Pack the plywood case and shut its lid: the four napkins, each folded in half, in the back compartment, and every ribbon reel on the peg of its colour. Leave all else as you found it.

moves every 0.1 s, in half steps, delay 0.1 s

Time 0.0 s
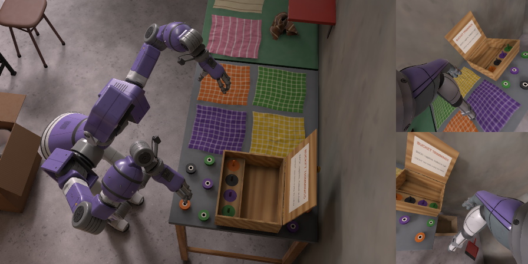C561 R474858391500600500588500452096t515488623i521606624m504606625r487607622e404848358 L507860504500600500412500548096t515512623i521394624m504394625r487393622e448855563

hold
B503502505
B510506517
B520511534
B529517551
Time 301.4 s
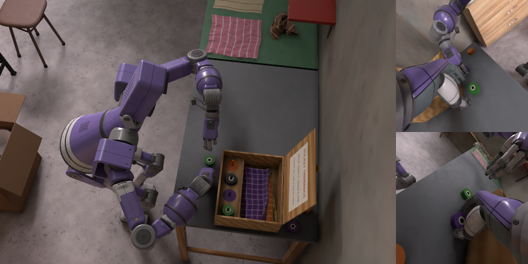C561 R504946432517598497516500599041t515519624i524575625m506574625r490540559e444899356 L505921471508600499509501600049t515485624i524422625m506422626r490460566e491897564

R498492501m500494499r500501498 Lt500504500i500496500m500496499
R496482501
R494468502
R494460500r500501499 Lm500498500
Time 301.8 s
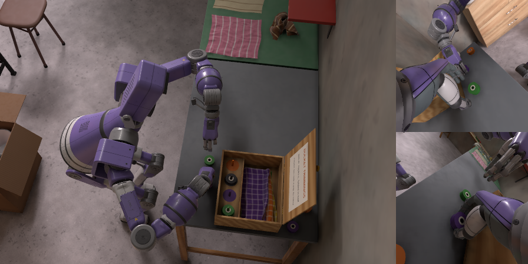C561 R503944432517598497516500599041t515519624i524575625m506574625r490541557e444898355 L505921471508600499509501600055t515488624i524418625m506418625r490460566e491897564

R492446500
R492438500e499472496 L499500498502500499500
R494434500502504499500m500493498r499501499
R499434496502508499500 L499502498
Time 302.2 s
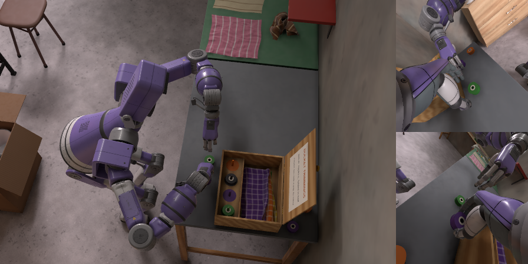C561 R501932432517598497516500599041t515519624i524575625m506574625r490542556e443894355 L505921471509600499509500600057t515489624i524418625m506417625r490460566e491897563

R501434496501510502500 L499504496
R503434495499510502500 L499504496
R504436493500510500500 L500506494
R509442489500512500500 L500508492
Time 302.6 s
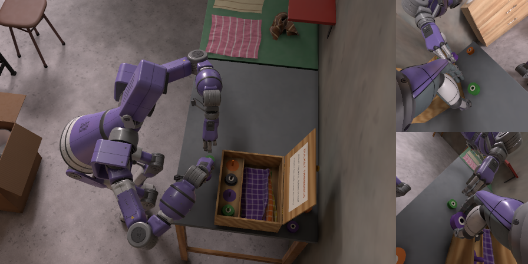C561 R502918431517599496523500597041t515518624i524575625m506574625r489543556e444889355 L505922471509600500509500600057t515489624i524418625m506417625r490460566e491897563

R526460480500520500500 L499512488
R542482473500528500500 L499514488
R553496466500532500500e505490503 L500516485
R556500463500532500500 L499518482
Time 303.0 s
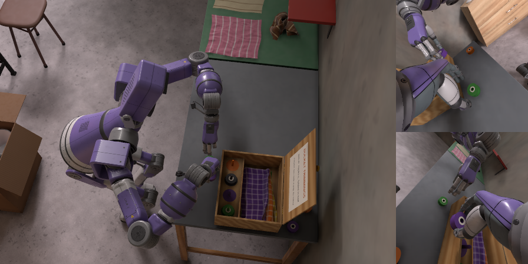C561 R508911426516599494538500592041t515518624i524575625m506574625r489543556e445887355 L505924468509600500509500600057t515489624i524418625m506417625r490460566e492898561

R556500461499532498500 L499518482
R554502462499532498500 L499518484
R554502464500534500500 L499520484
R551502467500532500500 L500524485
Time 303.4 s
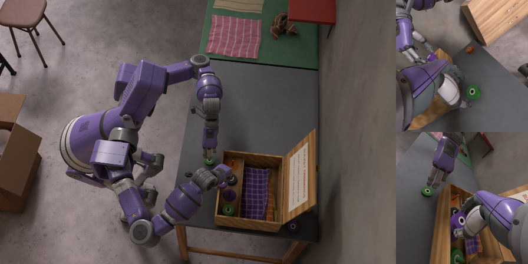C561 R520912418514599490559500581041t515518624i524575625m506574625r489543556e447886356 L505928464509600500509500600057t515489624i524418625m506417625r490460566e493900558

R539506475499524498500 L501536487
R523512485498514499500 L501546487
R510516493 L502552491
R504514499 L503548495
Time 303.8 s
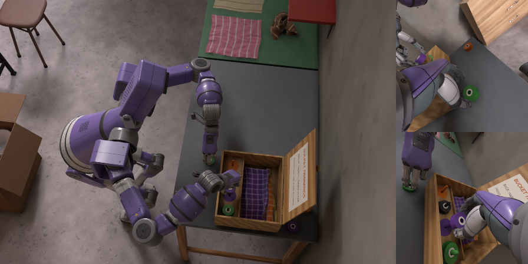C561 R527913413512599488571500571041t515518624i524575625m506574625r489543556e449886357 L505936461508600500509500600057t515489624i524418625m506417625r490460566e494904556

R500512500 L503542497
R498510501 L501536498
R500508500 L502526499
R500506500 L502518499
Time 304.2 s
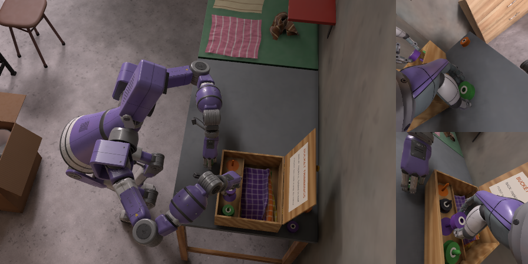C561 R527916413512598487571500571041t515518624i524575625m506574625r489543556e449887357 L505945461508600500509500600057t515489624i524418625m506417625r490460566e492909556

L502510499
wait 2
Lt500497500i500503500m500502500
R500502500 Lt500494500i500505500m500505500
R500504500 Li500505500
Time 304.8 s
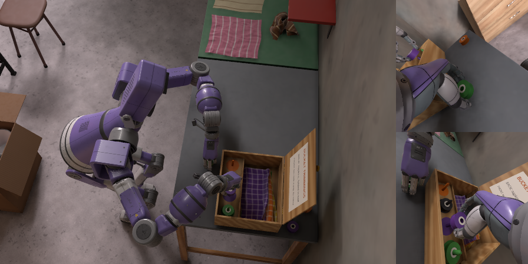C561 R527916413512598487571500571041t515518624i524575625m506574625r489543556e449887357 L505947461509600500509500600056t515489624i524418625m506417625r490460566e492910556

R500508500502498499500 Lt500495500i500505500m500505500
R500512500 Lt500496500i500505500m500505500
R500512500 Lt500496500i500505500m500505500
R502512501 Lt500501500i499500500m500505500
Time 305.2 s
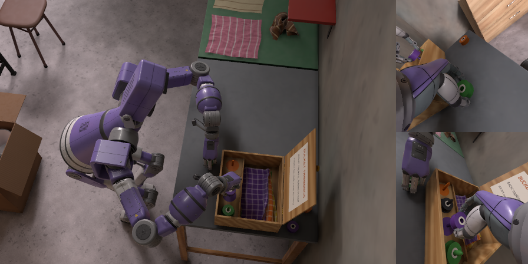C561 R527918413513599488570500571041t515518624i524575625m506574625r489543556e448888357 L505947461509600500509500600044t515483624i524424625m506423625r490460566e492910556

R502512501500498500500 Lt500497500i500501500m500501500
R500512500 Lt501491498i499503499m500502499r500500498
R500512500 Lt501484498i500507499m500504499r500500497
R500512500 Lt501485497m500506498
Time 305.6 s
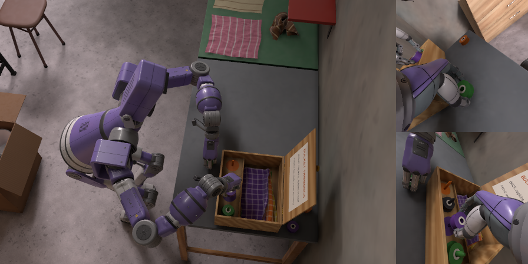C561 R527920413513599488569500572041t515518624i524575625m506574625r489543556e448889357 L506946461509600500509500600043t515483624i524425625m506425625r490460566e492910556

R500512500500498500500e498496499 Lt501486498i499509499m500507498r500500497
R500512500 Lm500508498r500500497
R500510500500498500500
R500510500 Lr500500497
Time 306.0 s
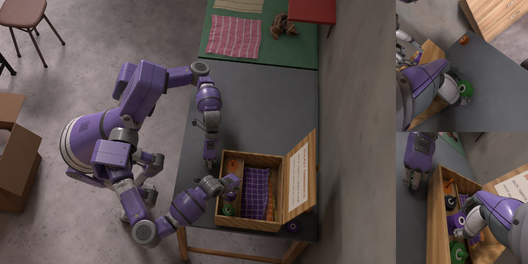C561 R527923413513599489569500573041t515518624i524575625m506574625r489543556e448889357 L505947461509600500509500600041t515481624i524426625m506425625r490460562e492911556

R500512500500498500500
R500512500
R500512500500498500500 Lt501485497r500499498
R499510498
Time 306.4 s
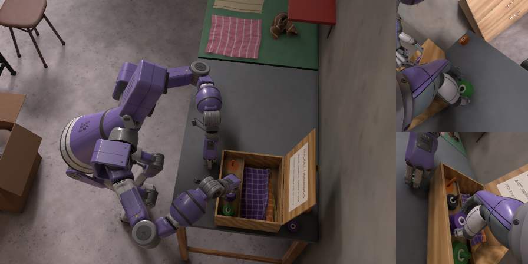C561 R527925414513599489568500574041t515518624i524575625m506574625r489543556e448890357 L505946461509600500509500600041t515482624i524426625m506426625r490460559e492910556

R499510498
R500508500 Lr500499498
R501506502500498500500
hold
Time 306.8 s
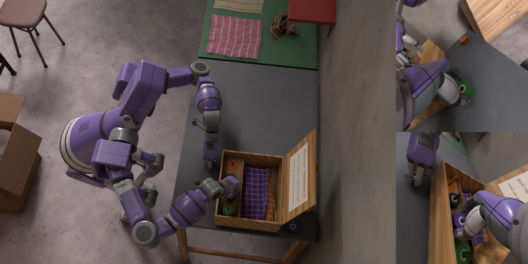C561 R527928413513599489567500574041t515518624i524575625m506574625r489543556e447891356 L505946461509600500509500600041t515482624i524426625m506426625r490458557e492910556

hold
Rt500513498m500494498
Rt500506499i500497499m500497499
Rt501500500i500501500m500500501
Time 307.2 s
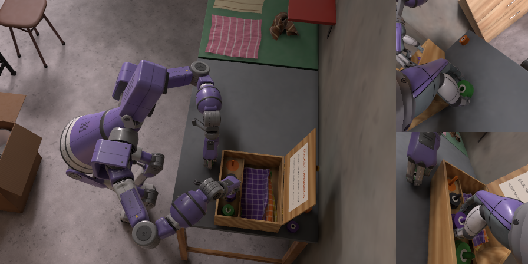C561 R527928414513599489567500574041t515518624i524574625m506574625r489543556e447891356 L505946461509600500509500600041t515482624i524426625m506426625r490458556e492910556

Rt500499500m500501500
Rt500499500i500502500m500502500
Rt500498500i500502500m500502499
Rt500498500i500503500m500503500
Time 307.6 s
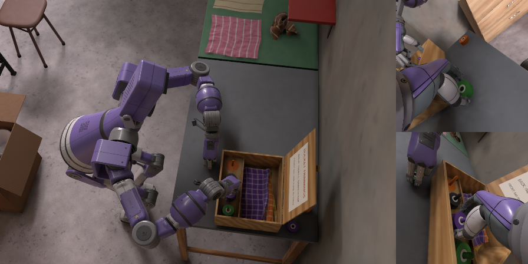C561 R527928414513599489567500575045t515516624i524576625m506576625r489543556e447891356 L505946461509600500509500600041t515482624i524426625m506426625r490458556e492910556

Ri500502500r500500501
Ri500501500r500498505
Rr501497506
Rr501497507
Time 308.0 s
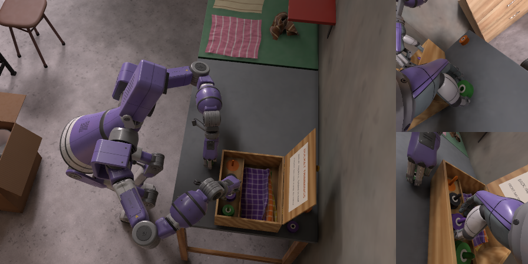C561 R527928414513599489567500575049t515515624i524579625m507578625r489542558e447891356 L505946461509600500509500600041t515482624i524426625m506426625r490458556e492910556

Rr501499506
Rr500500504
hold
hold
R500488500r500500501 L498492501
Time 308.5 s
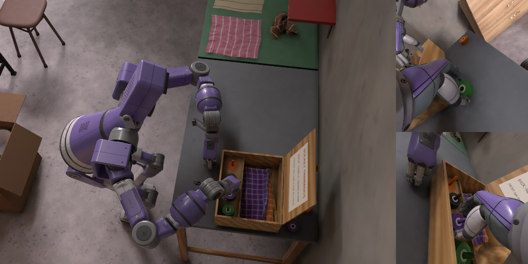C561 R527928414513599489567500575049t515515624i524579625m507578625r490540565e447891356 L505946461509600500509500600041t515482624i524426625m506426625r490458556e492910556

R500472500 L498484501500498500500
R500454500 L496472501e505480505
R499444498 L497464503500496500500
R500446500 L497458503500496500500
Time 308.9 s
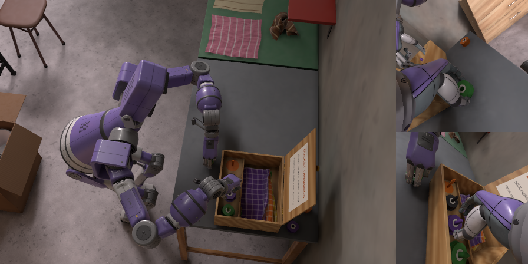C561 R527923413513599489567500575049t515515624i524579625m507578625r490540566e448889357 L505943461509600500508500600041t515482624i524426626m506426625r490458556e492909556

R498456501 L497456503498496501500
R489474505 L501454502498494501500
R476488509502498501500 L501454502500490500500
R459494516504498505500 L501450504500486500500
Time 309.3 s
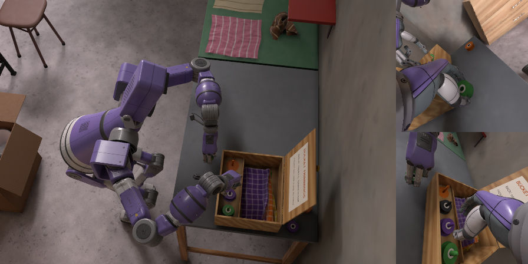C561 R526913414513599489567500575049t515515624i524579625m507578625r490540566e449887357 L505934462509600499504501600041t515482624i524426626m506426625r490458556e493904557

R442496523504496507500e476492490 L501448504500484500500
R429496528506496507500e467490486 L504444505500482500500
R425496530506496507500 L504446505500480500500
R427498529506496507500 L504450505500476500500
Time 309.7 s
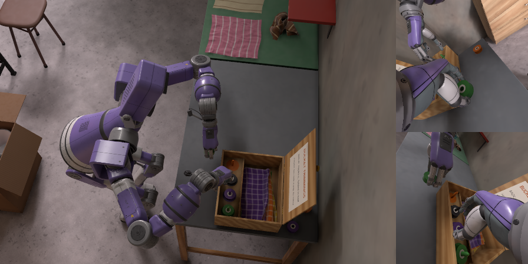C561 R515912418510599492565500576049t515515624i524579625m507578625r490540566e444885355 L505923462509600500493501600041t515482624i524426626m506426625r490458556e495898557

R433498529506496507500 L505454505500476500500
R438506530504498507500 L507464502500478500500
R440514531504500507500 L507474502502478499500
R443522533504500507500 L511484501502476499500
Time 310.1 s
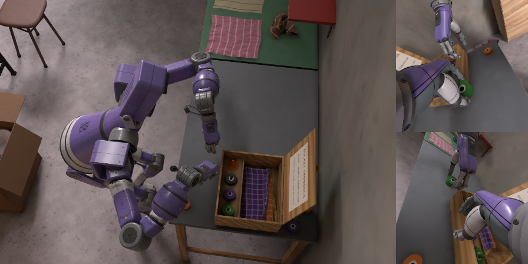C561 R500912425506600496563500578049t515515624i524579625m507578625r490540566e438885352 L506914463509600501476501597041t515482624i524426626m506426625r490458556e496892556

R443528533505500505500 L516488498500474500500
R449532531504500505500 L522492496500474500500e504484493
R454532528504500505500 L524494495500474500500e504484493
R470522519 L522496498500480500500
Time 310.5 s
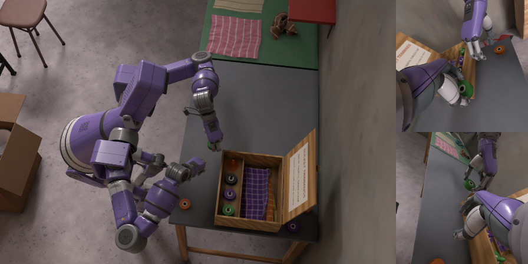C561 R488918432502600499563500577049t515515624i524579625m507578625r490540566e434886351 L509911463508600503459500591041t515482624i524426626m506426625r490458556e497888554

R486512510 L516498499499486498500
R497504505501498502500 L508500500499492498500
L504500499
hold
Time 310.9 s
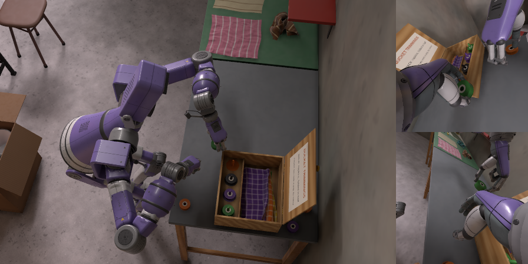C561 R484921434500600500563500578049t515515624i524579625m507578625r490540566e434887351 L513910463508600504449501586041t515482624i524426626m506426625r490458556e497887553

hold
hold
B500496500
B501490500
R499500496 B501482500
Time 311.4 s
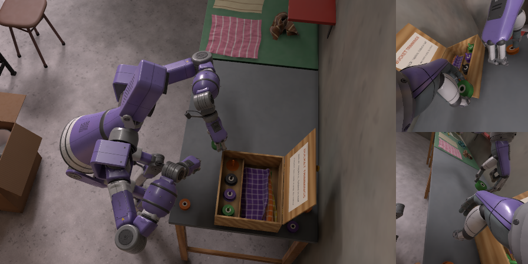C561 R484921434500600500563500578049t515515624i524579625m507578625r490540566e434887351 L513910463508600504448501586041t515482624i524426626m506426625r490458556e497887553

L499500496 B502475500
B502470501
B502468501
B502466500
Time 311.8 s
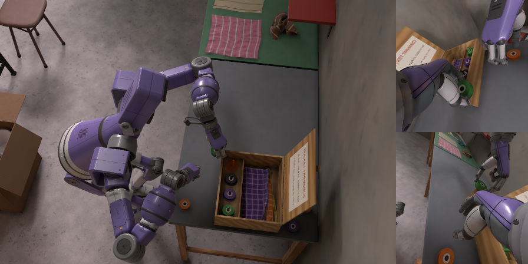C561 R483921424500600500563500578049t515515624i524579625m507578625r490540566e433887341 L512910453508600504448501586041t515482624i524426626m506426625r490458556e497887543

B502466500
B502468500
B502473500
B502478500
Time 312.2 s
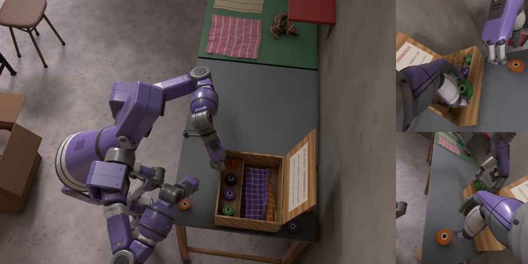C561 R482921410500600500563500578049t515515624i524579625m507578625r490540566e432887327 L511910439508600504448501586041t515482624i524426626m506426625r490458556e496887529

B501484501
B500491501
hold
hold
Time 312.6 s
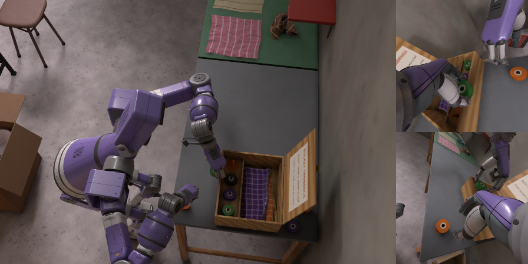C561 R482921403500600500563500578049t515515624i524579625m507578625r490540566e432887320 L511910431508600504448501586041t515482624i524426626m506426625r490458556e495887522

hold
hold
hold
hold
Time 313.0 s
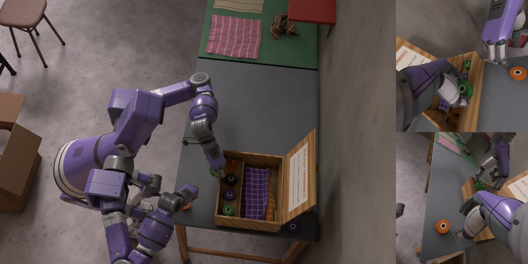C561 R482921403500600500563500578049t515515624i524579625m507578625r490540566e432887320 L511910432508600504448501586041t515482624i524426626m506426625r490458556e495887522

hold
R499504502500494500500t500496500i500504500m500504500 L504500493500496500500
R495508504500486500500 L508500483500492500500
R493516506500476500500m500504500 L515498471500486500500
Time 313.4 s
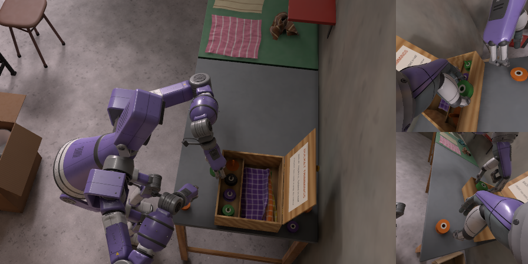C561 R482922404500600500560500580052t515513624i524580625m507580625r490540566e432887320 L511910431508600504447501585041t515482624i524426626m506426625r490458556e495887521

R492522508500470500500 L520498461500480500500
R491526511500464500500 L523498450500476500500
R491528511502464499500 L525498443500472500500
R493532510502468499500 L527498440500470500500
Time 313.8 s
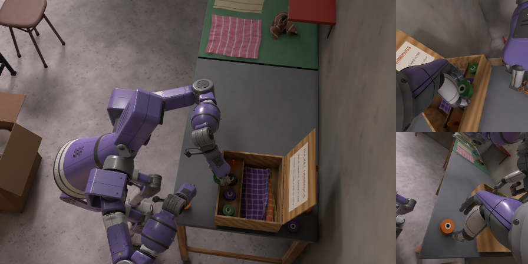C561 R480926405500600500540500592057t515511624i524582625m507583625r490540566e433889320 L516910422507600505435500576041t515482624i524426626m506426625r490458556e498885512

R494532508500474500500 L527500440500470500500
R497534505500480500500 L523500443500474500500
R499538502500486500500 L520500446500476500500
R501542502500490500500 L517500449499478498500e500486440
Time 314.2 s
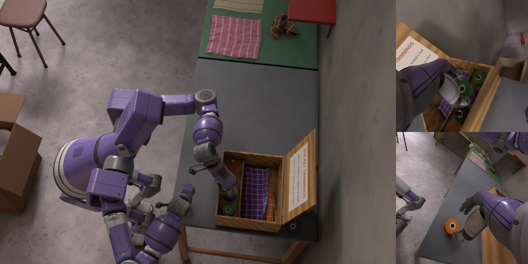C561 R479933407500600500524500597057t515511624i524582625m507583625r490540566e436893321 L521910410505600507421500561041t515482624i524426626m506426625r490458556e501882496

R501546502500490500500 L513502451499478498500e497486438
R501544502500492500500 L511506451499480498500e494488443
R500542500500494500500 L510510454500482500500
R500530500500496500500 L507512465500486500500
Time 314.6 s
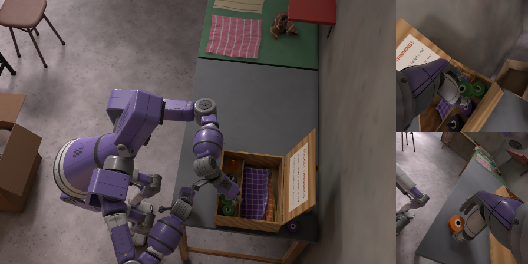C561 R479942407500600500517500598057t515511624i524582625m507583625r490540566e436896322 L524911400504600508412500548041t515482624i524426626m506426625r490458556e501880483

R499522502 L504514476500490500500
R501510502 L503516487
L501518496
L500518500
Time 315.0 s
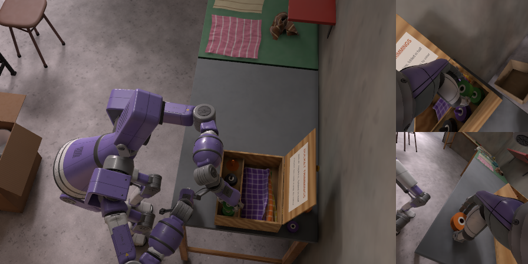C561 R479947407500600500516500599057t515511624i524582625m507583625r490540566e437898322 L525914395503600508409500542041t515482624i524426626m506426625r490458556e500880476

L500516500
hold
hold
L501500502
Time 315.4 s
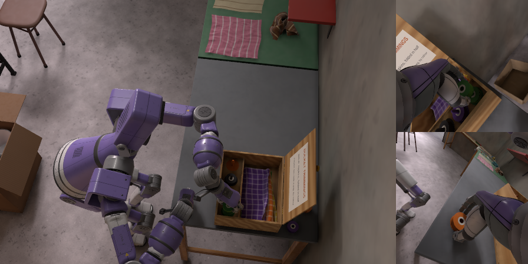C561 R479946407500600500516500599057t515511624i524582625m507583625r490540566e437898322 L525916395504600508409500543041t515482624i524426626m506426625r490458556e500882476

hold
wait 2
Rt500506500i500495500m500495500 L500502500
L500506500
Ri500495500m500495500 L501510502
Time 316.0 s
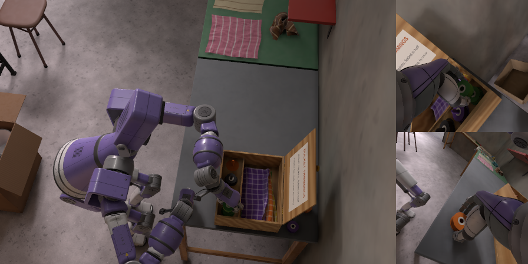C561 R479946407500600500516500599055t515512624i524582625m507582625r490540566e437898322 L525916395504600508409500543041t515482624i524426626m506426625r490458556e500882477

Rt500504500i500495500m500495500 L501512502
Rt500504500i500495500m500495500 L500512500
Rm500495500 L500512500
Rt500501500i499500500m500499500 L500512500
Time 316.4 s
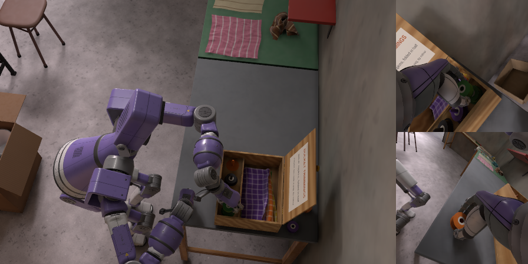C561 R479946407500600500516500599044t515517624i524576625m507576625r490540566e437898322 L525919396504600508409500543041t515482624i524426626m506426625r490458556e500884477

Rt500506499i499498500m500498499r500500499 L500512500
Rt501512498i499496499m500496498r500500497 L500512500
Rt501515497i500493499m500493498 L500512500
Rr500500497 L500512500
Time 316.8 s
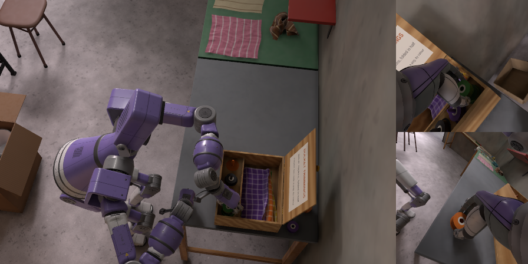C561 R479946407500600500516500599042t515518624i523575625m507575625r490540565e437898322 L525921396504600508409500543041t515482624i524426626m506426625r490458556e500885477

Rt501514498i500492499m499492498r500500497 L500512500
L500508500
Ri499492499r500500497 L500504500
Rr500500497
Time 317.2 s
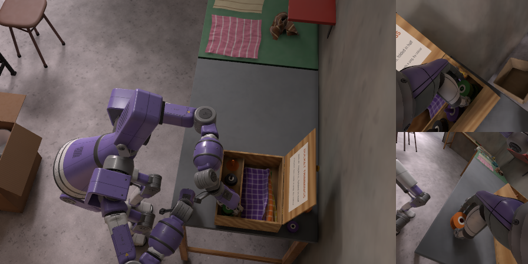C561 R479946407500600500516500599041t515518624i524575625m506574625r490540561e437898322 L525924396504600508409500542041t515482624i524426626m506426625r490458556e500887477

hold
Rr500501497
Lt500493499i500504499m500503499
Lt501500500i500501500m500501500
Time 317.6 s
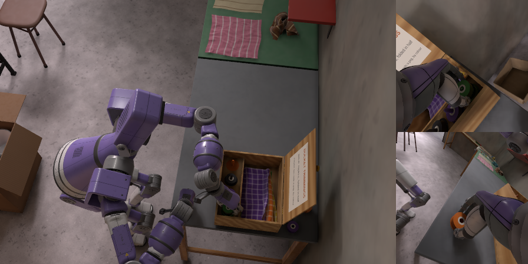C561 R479946407500600500516500599041t515518624i524574625m506574625r490540558e437898322 L525924396504600508409500543041t515482624i524426626m506426625r490458556e500887478

Rr500501499 Lt500501500i500499500m500499500
Lt500501500i500498500m500498500
Lt500501500i500497500m500497500
Rr500502499 Lt500502500i500497500m500497500
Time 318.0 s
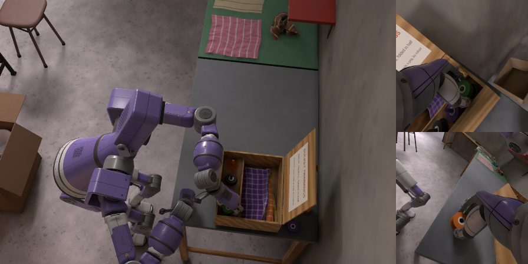C561 R479946407500600500516500599041t515518624i524574625m506574625r490542556e437898322 L525924396504600508409500543044t515484624i524425626m506424625r490458556e500887478

hold
Li500498500r500501504
Lr500502506
Lr500503507
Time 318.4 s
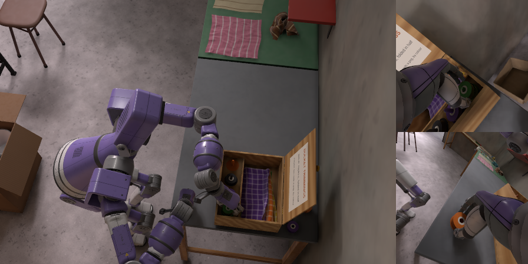C561 R479946407500600500516500599041t515518624i524574625m506574625r490544555e437898322 L525924396504600508409500543049t515485624i524422626m506421625r490458556e500887478

Lr500501506
Lr500500504
Lr500499503
Rt500515498m501494499
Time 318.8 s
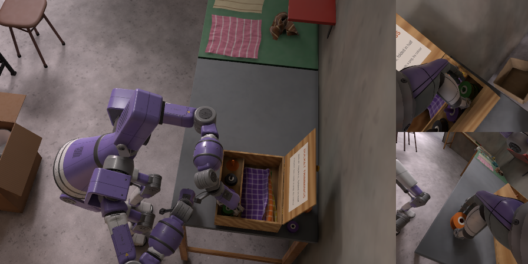C561 R479946407500600500516500599041t515518624i524574625m506574625r490544555e437898322 L525924396504600508409500543049t515486624i524421626m506421625r490460564e500887477

hold
L500496500
R500498500 L500486500500498500500
R500494500 L500472500
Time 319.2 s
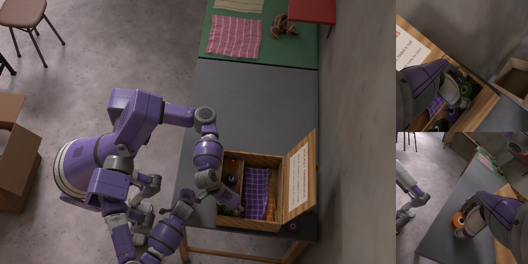C561 R479946407500600500516500599041t514519625i524575625m507575625r490544555e437898322 L525923396504600508409500543049t515486624i524421626m506421625r490460566e500886477

R500488500 L500462500
R500484500 L501458502e499472502
R500484500500498500500 L501460502
R500482500 L500468506498500501500
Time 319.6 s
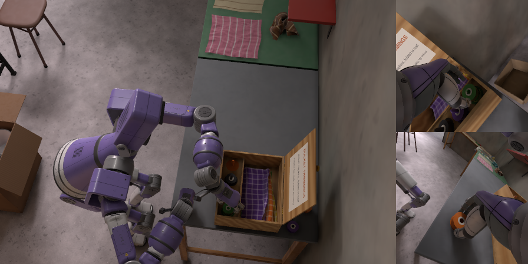C561 R479944407500600500516500599041t514519625i524575625m507575625r490544555e437897322 L525916396504600508409500542049t515486624i524421626m506421625r490460566e500882477

R502478499 L497474518498502501500
R502476501t502514497m499493498 L494482537498504501500
R502472501500504500500e504484501 L491482557498506501500
R505468503500506500500 L489484572498506501500
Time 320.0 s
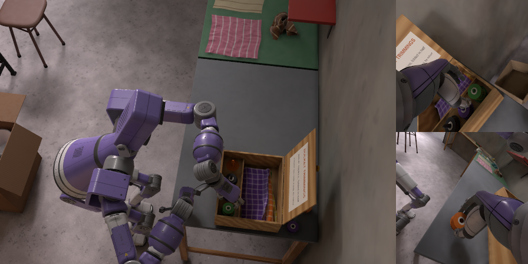C561 R479940407500600500515500599041t514519625i524575625m507575625r490544555e437896322 L524911399504600507410500543049t515486624i524421626m506421625r490460566e500880481

R507460502500510500500 L487486585500508500500
R511454503500514500500 L483488594499510502500e496502597
R513450503498516501500 L480490599499510502500e490506603
R516450504498518501500 L480492597499510502500e483508601
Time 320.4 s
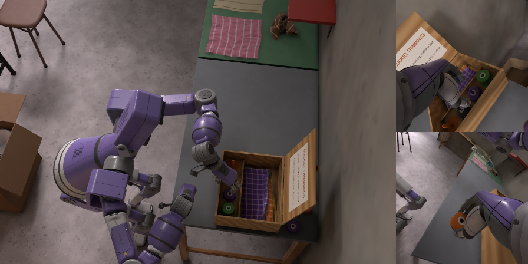C561 R481932408500600500522500598041t515519624i524575625m506574625r490544555e438893322 L521908416504600505412501548049t515486624i524421626m506421625r490460566e501881499

R516450506500522500500 L480496591499508502500e477510596
R518452505500522500500 L478498585499508502500
R521456507500522500500 L475500582501508502500
R523462506500524500500 L474502584501508502500
